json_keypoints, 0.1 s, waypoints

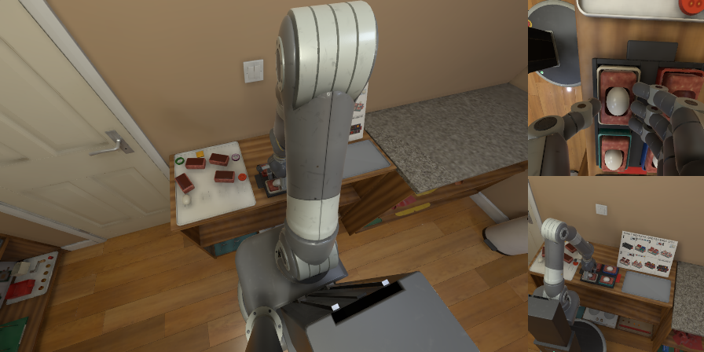R 402 -86 65, 0 -1 -100, 100 -7 0, 44, tips 0 -35 176, 30 32 178, 0 33 178, -30 32 178. Base. Camera 6 132 790, 51 -19 -84, -34 -94 0
{"arm": {"points": [402.2, -85.3, 184.5, 369.8, -84.3, 64.6, 433.8, -88.6, 64.4], "thumb": [0.0, -34.5, 175.6], "index": [30.3, 32.4, 177.6], "middle": [0.0, 33.0, 178.0], "ring": [-30.3, 32.1, 177.7]}, "base": [0.0, 0.0, 0.000]}

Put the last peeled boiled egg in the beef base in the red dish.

{"arm": {"points": [405.1, -66.3, 212.4, 371.2, -65.1, 92.5, 438.1, -69.6, 92.3], "thumb": [0.0, -36.7, 175.5], "index": [30.3, 34.5, 177.6], "middle": [0.0, 34.1, 177.9], "ring": [-30.3, 33.7, 177.7]}, "base": [-0.1, 0.0, 0.001]}
